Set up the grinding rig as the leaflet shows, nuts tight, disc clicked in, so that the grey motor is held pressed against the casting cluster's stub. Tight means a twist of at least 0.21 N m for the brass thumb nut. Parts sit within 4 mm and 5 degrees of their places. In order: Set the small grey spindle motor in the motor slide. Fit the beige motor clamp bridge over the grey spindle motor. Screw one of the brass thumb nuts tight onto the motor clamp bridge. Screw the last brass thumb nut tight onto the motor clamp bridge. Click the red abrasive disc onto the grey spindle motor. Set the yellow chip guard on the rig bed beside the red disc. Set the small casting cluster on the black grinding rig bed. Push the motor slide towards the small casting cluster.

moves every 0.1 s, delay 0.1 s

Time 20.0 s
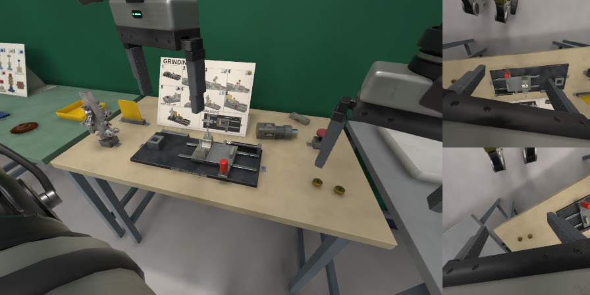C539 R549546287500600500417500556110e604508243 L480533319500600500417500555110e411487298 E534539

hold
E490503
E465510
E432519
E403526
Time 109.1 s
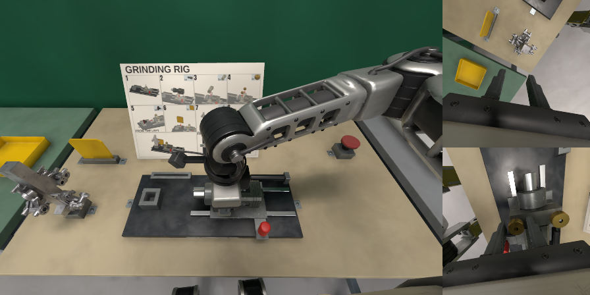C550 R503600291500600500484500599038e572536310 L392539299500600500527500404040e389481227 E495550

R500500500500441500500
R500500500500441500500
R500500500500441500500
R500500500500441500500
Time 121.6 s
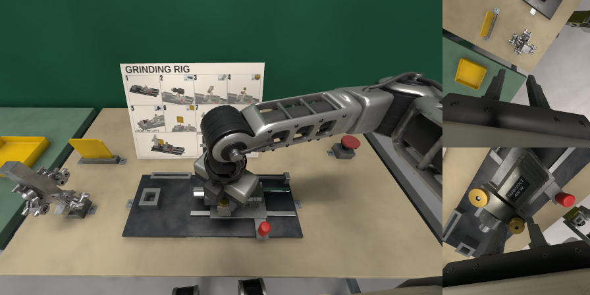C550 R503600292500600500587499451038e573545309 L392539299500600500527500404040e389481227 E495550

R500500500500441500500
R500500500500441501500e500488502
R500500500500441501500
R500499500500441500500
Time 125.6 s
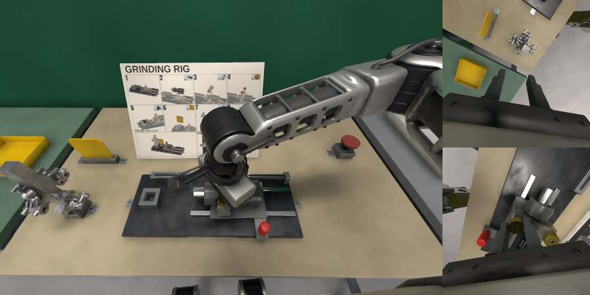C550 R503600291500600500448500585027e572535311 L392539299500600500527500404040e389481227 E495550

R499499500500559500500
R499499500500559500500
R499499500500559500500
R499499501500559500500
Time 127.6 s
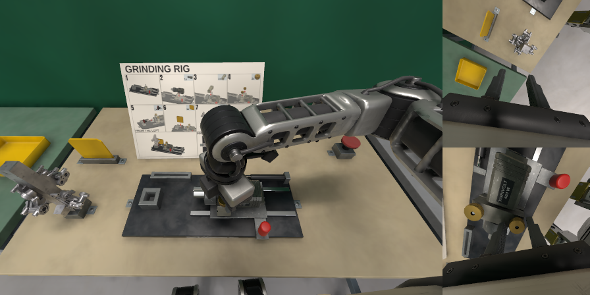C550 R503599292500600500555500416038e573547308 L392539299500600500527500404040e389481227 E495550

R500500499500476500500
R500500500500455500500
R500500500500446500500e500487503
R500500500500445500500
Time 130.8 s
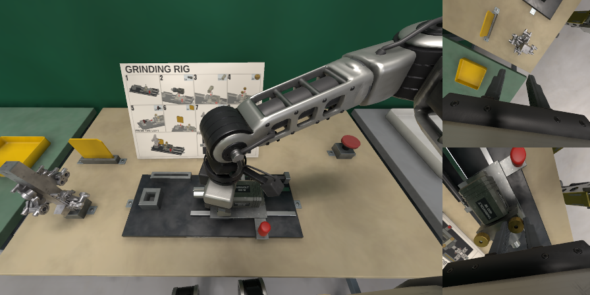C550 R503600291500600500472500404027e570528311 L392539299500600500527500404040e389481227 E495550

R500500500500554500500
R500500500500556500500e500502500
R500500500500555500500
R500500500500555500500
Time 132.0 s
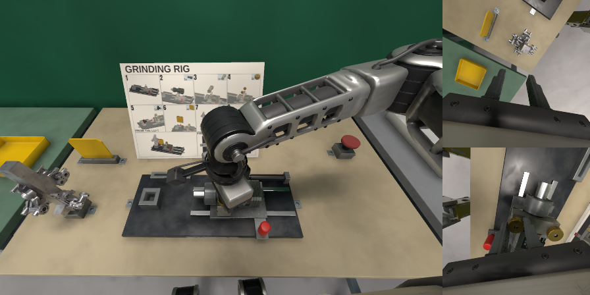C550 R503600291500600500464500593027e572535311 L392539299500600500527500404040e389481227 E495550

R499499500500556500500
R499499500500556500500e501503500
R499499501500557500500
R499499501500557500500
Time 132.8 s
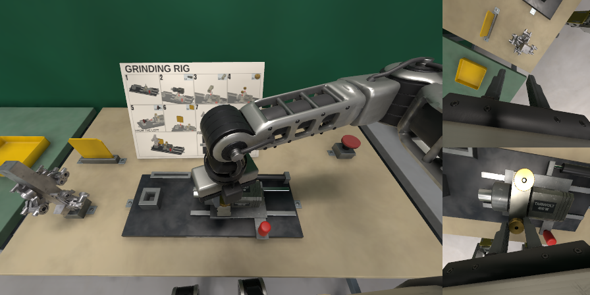C550 R503599292500600500597500526028e572541310 L392539299500600500527500404040e389481227 E495550

R500500499500557500500
R500500500500557500500e501505499
R500500500500557500500
R499500500500553500500
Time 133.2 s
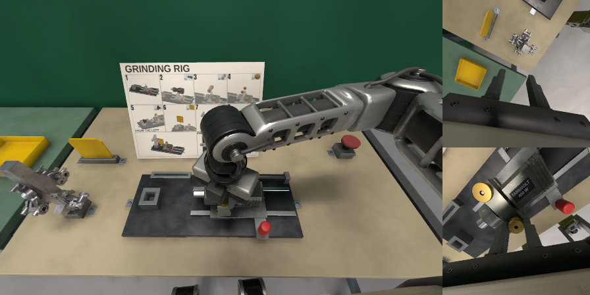C550 R503599291501600500583500445028e573544309 L392539299500600500527500404040e389481227 E495550

R499500500499533500500
R500500501500513500500
hold
hold
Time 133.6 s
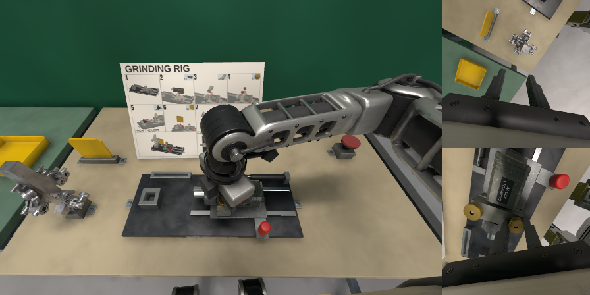C550 R503599291500600500555500417027e573546309 L392539299500600500527500404040e389481227 E495550

R500500501500500500513
hold
hold
hold
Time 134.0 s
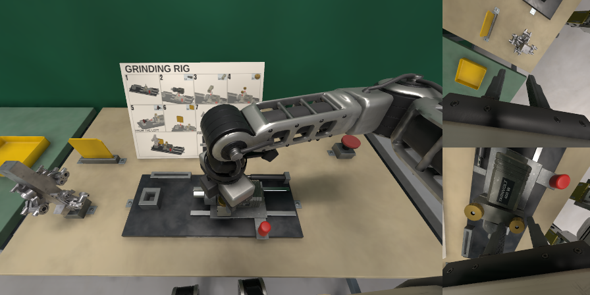C550 R503599292500600500555500417040e573546309 L392539299500600500527500404040e389481227 E495550

R500499499
R501489500
R504478502501498501540
R514478507503492504540
R526483514505485507531
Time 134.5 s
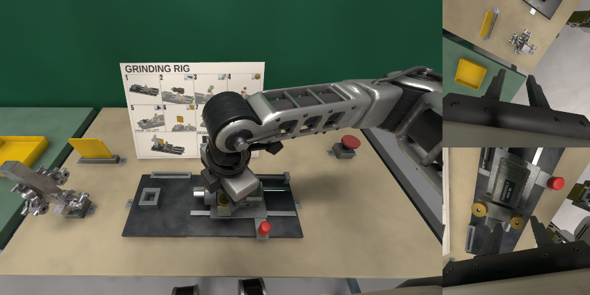C550 R504593292499600501558501418067e574544309 L392539299500600500527500404040e389481227 E495550

R539487521508479510500
R548490525511474512500
R552495526513473511500
R552498527515473510500
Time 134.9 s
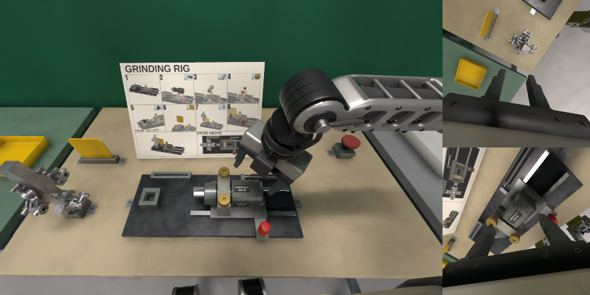C550 R522588302481598511579522443082e600540297 L392539299500600500527500404040e389481227 E495550

R550500527516474509500
R549503525517475508500
R547504524517477507500
R544504522517479506500
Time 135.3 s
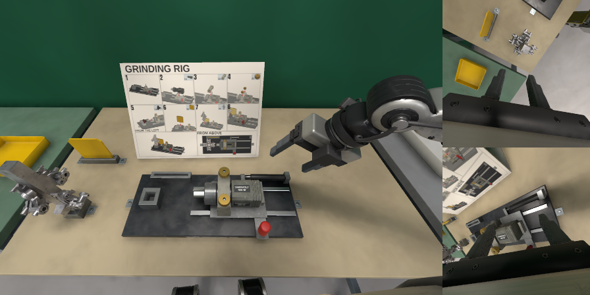C550 R544589313461589522589543484082e625536266 L392539299500600500527500404040e389481227 E495550

R542504521518480505500
R540504521518482504500
R538503520518484504500
R537503519517484503500
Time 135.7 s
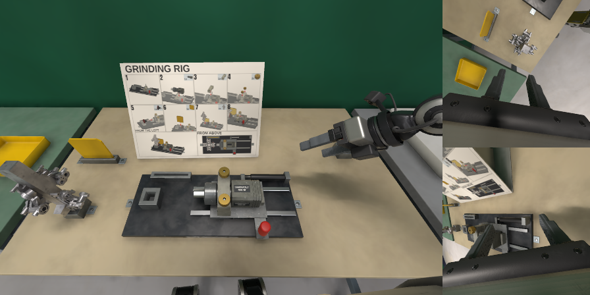C550 R562590323446578531584549521082e630530248 L392539299500600500527500404040e389481227 E495550

R537504518518485503500
R537504519519485503500
R538504519520486502500
R539504519521486502500
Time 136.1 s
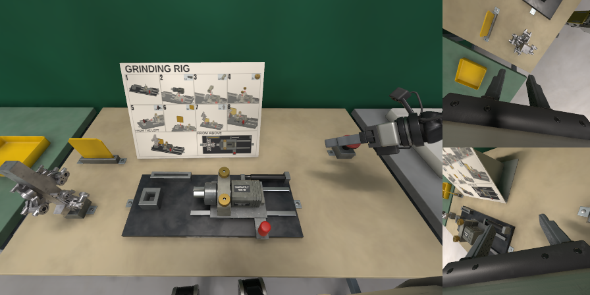C550 R576592330436568537575545548082e631529245 L392539299500600500527500404040e389481227 E495550

R540506520522486502500
R542508521523487502500
R541510521523489501500
R538511519523491501500e492517533
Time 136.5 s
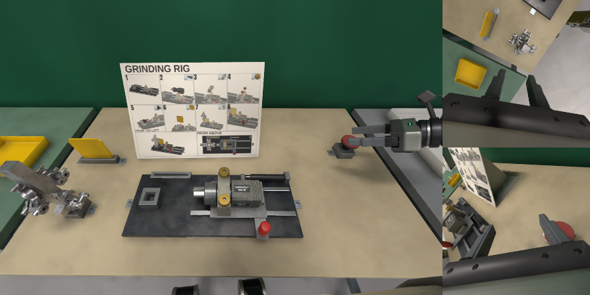C550 R597595340425550543560525576082e630533251 L392539299500600500527500404040e389481227 E495550

R534511517521492501500
R528508515517494500500
R519508509511497500500
R509503504
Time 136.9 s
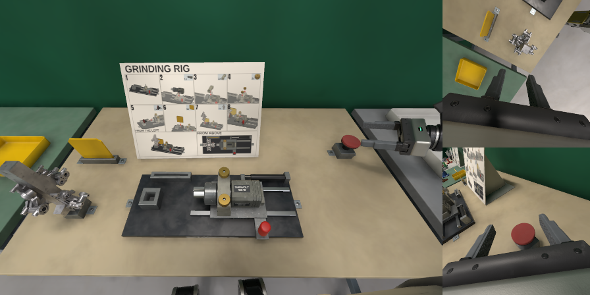C550 R610599346419536546550502586082e625542265 L392539299500600500527500404040e389481227 E495550

R502501501
R500500500500500500500
hold
hold
hold
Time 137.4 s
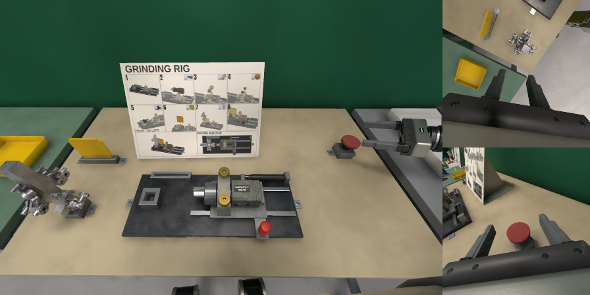C550 R611599347419534547550500587082e623544268 L392539299500600500527500404040e389481227 E495550

hold
R500501500
hold
R500501500
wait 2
R496509501
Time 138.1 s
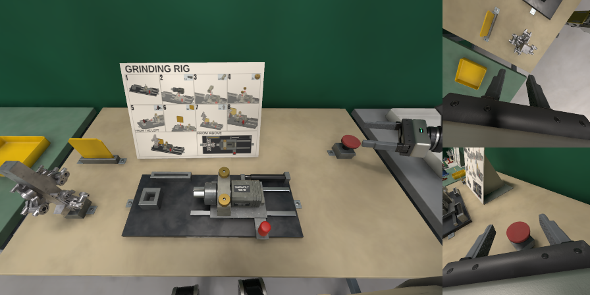C550 R611600347419535547550500587082e623545268 L392539299500600500527500404040e389481227 E495550

R491518503
R490520504501500500500
R491518504
R492516504
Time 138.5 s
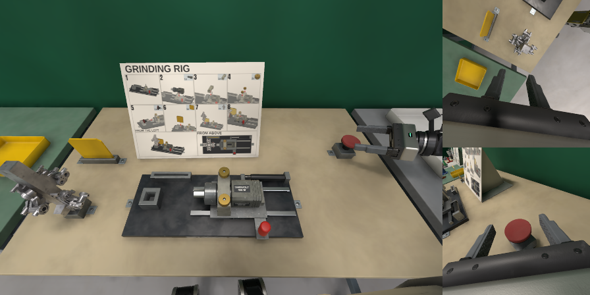C550 R608606348419534547550500587082e621548270 L392539299500600500527500404040e389481227 E495550

R494514503
R497508502
R499502501
hold
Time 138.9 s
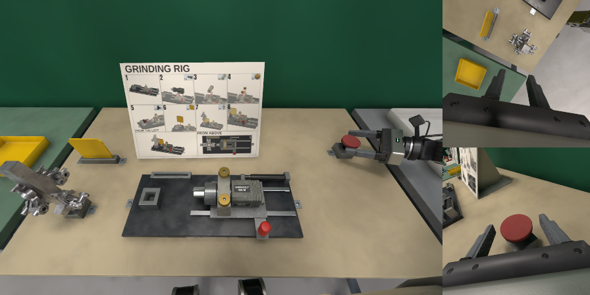C550 R606611349419534547550500587082e618552273 L392539299500600500527500404040e389481227 E495550

R500500500500500500460
R500500500500500500460
R500500500500500500460
R501500500500500499460
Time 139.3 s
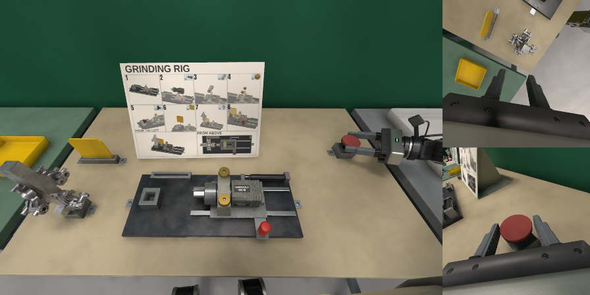C550 R605611349419534547550500587062e618552273 L392539299500600500527500404040e389481227 E495550

R501499500500500500490
R500493500500500500490
R500485500500500500490
R500480499
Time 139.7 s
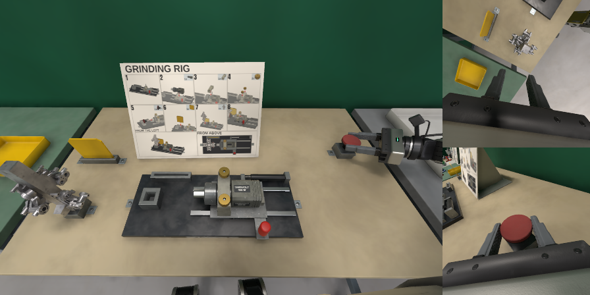C550 R605610349419534547550500587053e619551272 L392539299500600500527500404040e389481227 E495550

R500479499
R500481500
R500484501
R500491500
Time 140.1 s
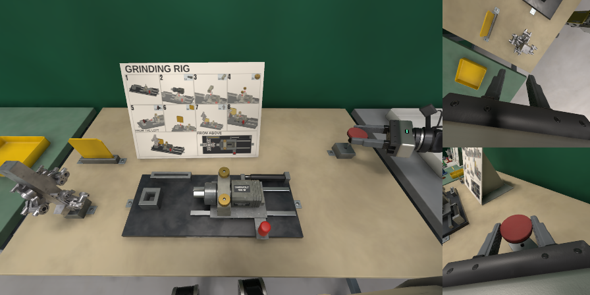C550 R606603349419534547550500587053e623545268 L392539299500600500527500404040e389481227 E495550

hold
hold
hold
R490497497499500497500
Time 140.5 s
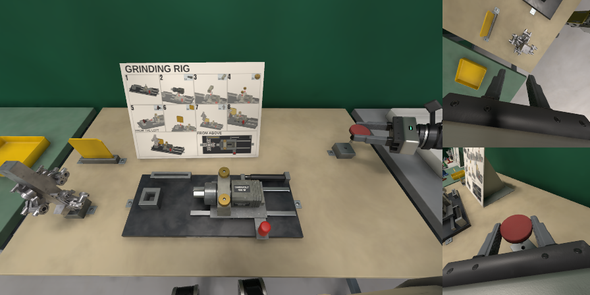C550 R605600349419534547550500587053e623544267 L392539299500600500527500404040e389481227 E495550

R479495494499500493500
R467491489499500489500
R458489486498499487500
R452489485497498485500
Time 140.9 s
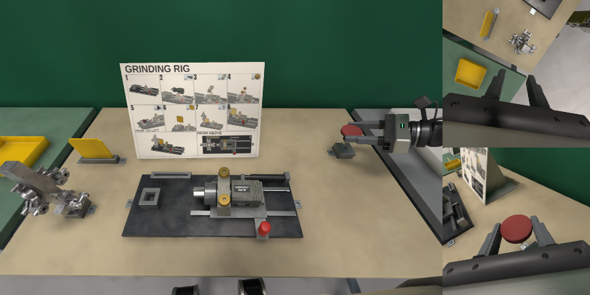C550 R594597346424545546550495587053e627538260 L392539299500600500527500404040e389481227 E495550

R449489484497497484500
R449489483497497484500
R451491483497498485500
R452492484497498485500
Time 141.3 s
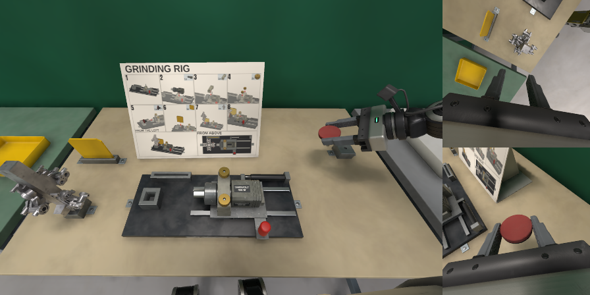C550 R573592339436564542544487589053e630532252 L392539299500600500527500404040e389481227 E495550

R450492484496497485500
R448492484496497484500e493500531
R446494482496497483500
R445493482496497482500
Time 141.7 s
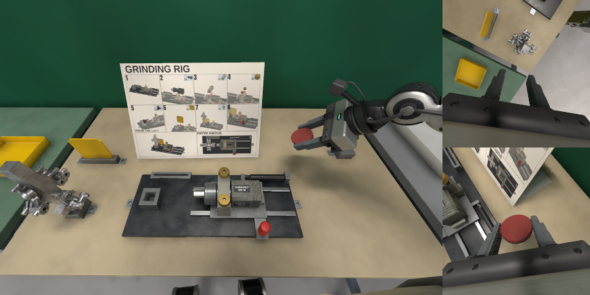C550 R553590332449578536538483591053e628533259 L392539299500600500527500404040e389481227 E495550

R444493481495497482500
R443493481494496482500e452494571
R443493481494496482500e438488571
R443492481494496482500e427484563 Le500501501
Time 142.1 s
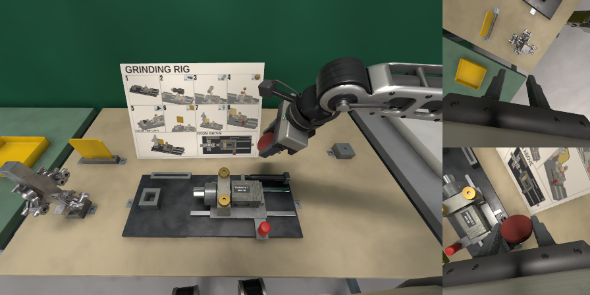C550 R528587324470591528527480594053e613532286 L392539299500600500527500404040e389481227 E495550

R442492480493495483500e419483551
R442492479493495483500
R442493479493495483500
R442496479493495483500
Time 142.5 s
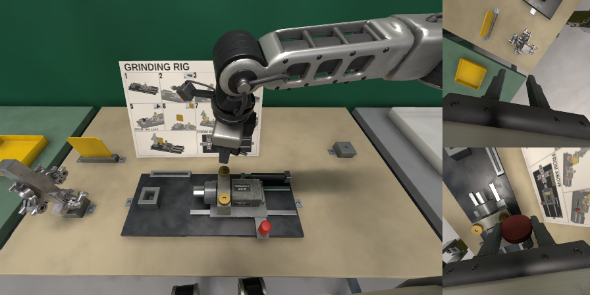C550 R500581314498599516514484598053e578523309 L391537299500600500527500404040e390481227 E495550

R442504479492495484500
R443513480492495484500
R450525481493495486500
R458536483494496488500
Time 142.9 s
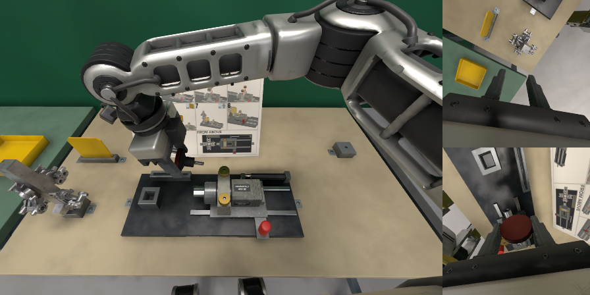C550 R476584305523597505504494600053e539523310 L392537299500600500527500404040e390481227 E495550

R475547489496497492500
R493554494497498496500
R504547498499499499500
R506533500
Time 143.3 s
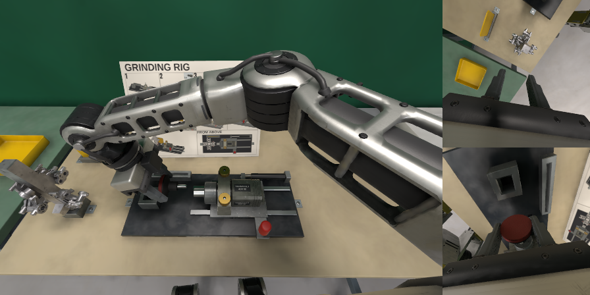C550 R468605301534594500500500600053e519535302 L392538299500600500527500404040e390481227 E495550

R504517500
R502506500
hold
hold
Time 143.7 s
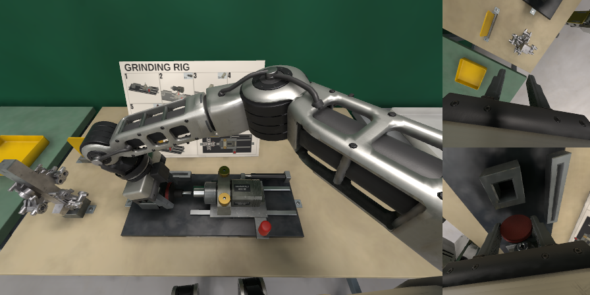C550 R469611301534594501500499600053e520539302 L392537299500600500527500404040e389481227 E495550

R501498500499500499500
R503496500
R505497500
R507499500
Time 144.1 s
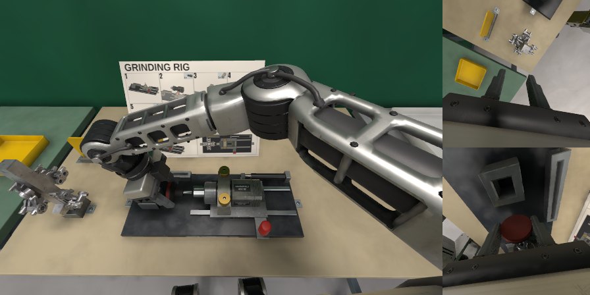C550 R470610301535594500500500600053e520539302 L392538299500600500527500404040e389481227 E495550

R508500500
R509500500
R510499500
R511499500
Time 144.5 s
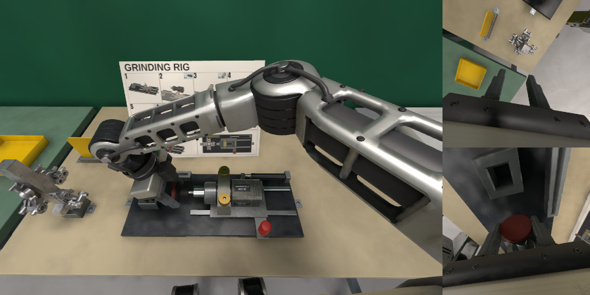C550 R474610301534594500500500600053e523539304 L392538299500600500527500404040e389481227 E495550

R510499500
R508499500
R508499500
R510500500
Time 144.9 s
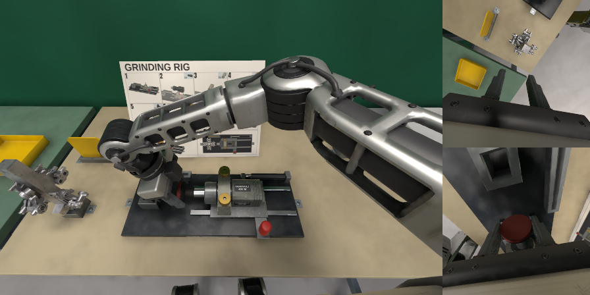C550 R477610301533594500500500600053e527538306 L392538299501600500527500404040e390481227 E495550

R510500500
hold
R506499500
R503499500
R500499500
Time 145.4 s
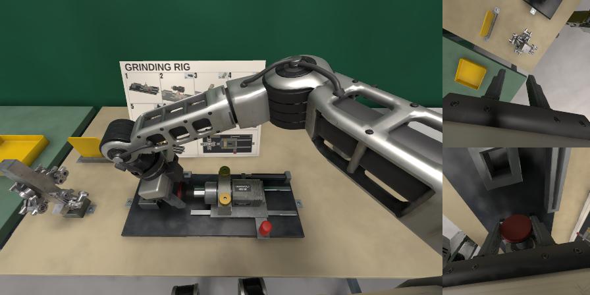C550 R477610301533594500500500600053e528538306 L392538299501600500527500404040e390481227 E495550

R498499500
R498499500
hold
hold
R499499500499500500522
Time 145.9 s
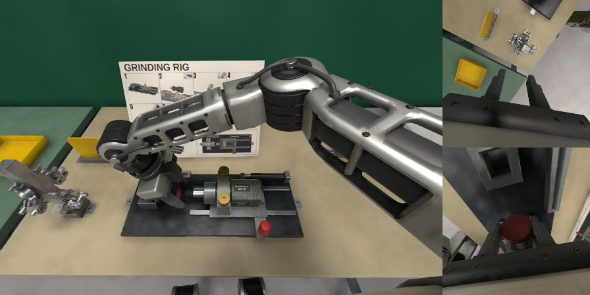C550 R476611301534594500500500600053e526538305 L392537299500600500527500404040e389481227 E495550

R500499500499500500525
hold
R500499500
R497491500
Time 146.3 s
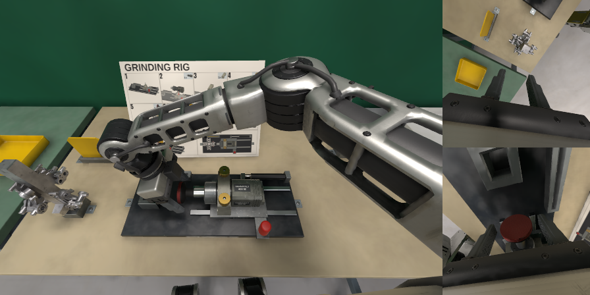C550 R476610301534594499500501600078e527538306 L392538299500600500527500404040e389481227 E495550

R494482500
R490474500
R488468500
R491464500
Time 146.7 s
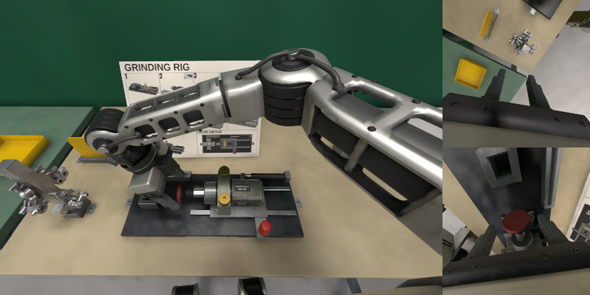C550 R474605301534594499500501600078e525534305 L392538299500600500527500404040e389481227 E495550

R495465500
R498471500
R499479500
R500489500
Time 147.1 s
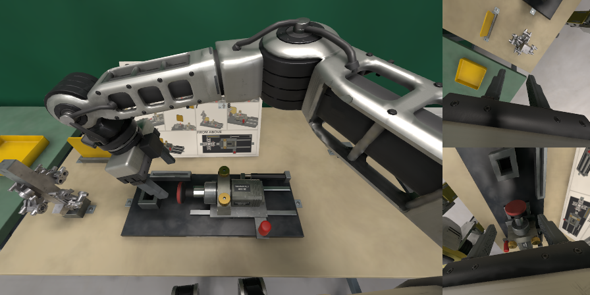C550 R471589301534594499500501600078e524527305 L392538299500600500527500404040e389481227 E495550

hold
hold
hold
B499500496
B495500483
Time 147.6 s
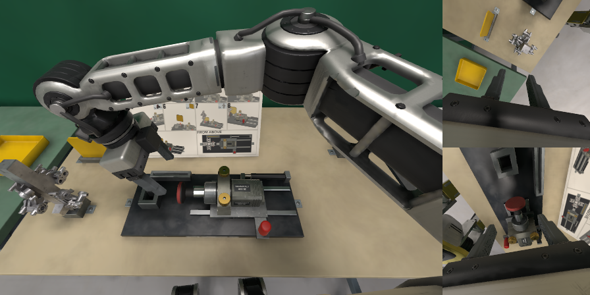C550 R471586301534594499500501600078e524525305 L392538299500600500527500404040e389481227 E495550

B489500465
R501500500 L502500500 B484501449
B482501441
B482501440
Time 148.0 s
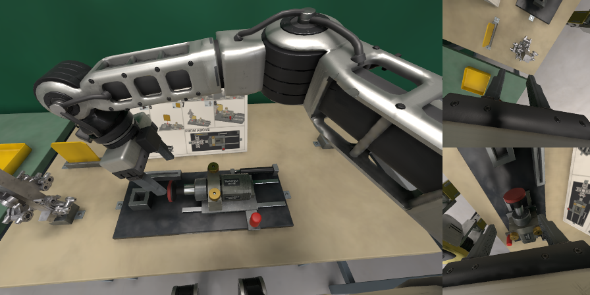C550 R471586301534594499500501600078e524526305 L392538300500600500527500404040e389481227 E495550

L500500501 B484501446
B487501458
L499500500 B492500475
hold
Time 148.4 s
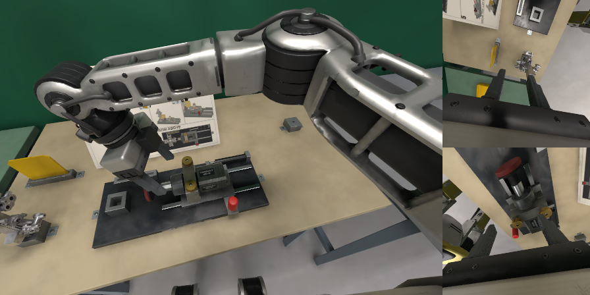C550 R471586301534594499500501600078e524526305 L392537300500600500527500404040e389481228 E495550

L498500499
hold
hold
L501500500
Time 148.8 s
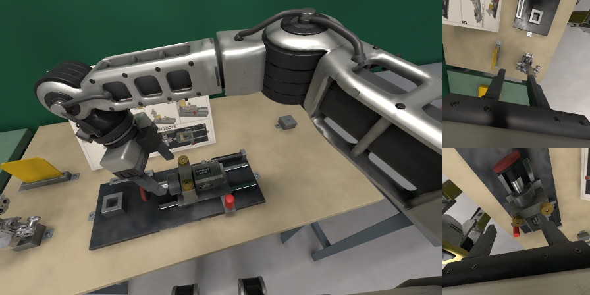C550 R471586301534594499500501600078e524526305 L391537299500600500527500404040e389481227 E495550

hold
hold
R507497500502505501466 L496510503
R516493499504511503500 L490523507
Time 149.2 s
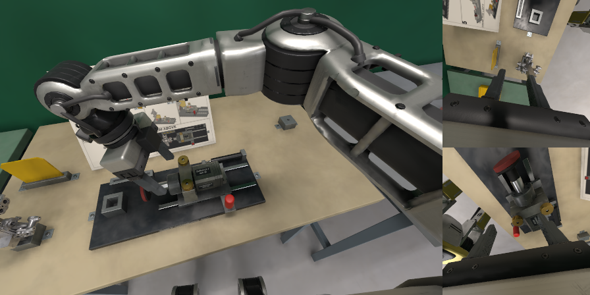C550 R471586301534594499500501600078e524526305 L392538299500600500527500404040e389481227 E495550

R526491499506520506500 L484537513
R534491498508527508500 L480547517
R539497496509534509500 L478553518
R540503494508539510500 L476555518
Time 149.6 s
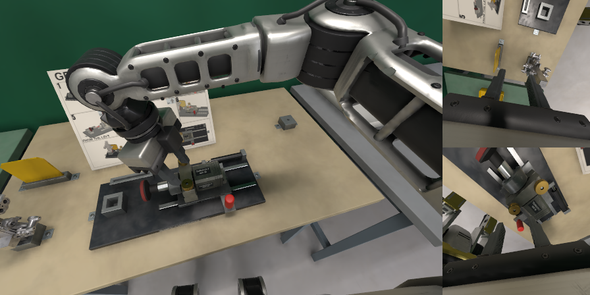C550 R482582300526597500528493596044e539522310 L385552305501600500527499404040e386486233 E495550

R539508493507540510500 L475555519
R537512493505540510500 L476555519
R532518493503538509500 L477554518
R525521493502533508500 L478550517
